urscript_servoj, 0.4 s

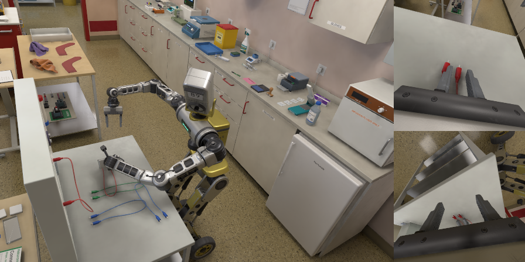R joints 58 82 -57 93 -72 82 114, 413 -404 107, 10 39 -91, -97 26 0, 70. L joints 64 2 -75 58 -81 48 -51, 513 -168 34, 2 -79 -62, -100 -2 0, 30. Torso joints 356. Base. Camera 682 1064 1168, -42 -69 -59, -89 44 11
servoj([1.0168, 1.4357, -0.9901, 1.6285, -1.2568, 1.4338, 1.9843]) # right
rq_move(92) # right
servoj([1.1252, 0.0380, -1.3077, 1.0083, -1.4106, 0.8441, -0.8972]) # left
rq_move(186) # left
set_torso([0.356])
set_base([0.000, 0.000, 0.0000])

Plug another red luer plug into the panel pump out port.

servoj([1.0966, -0.0010, -1.3089, 0.9417, -1.4071, 0.8265, -0.9485]) # left
set_base([0.000, 0.000, 0.0002])
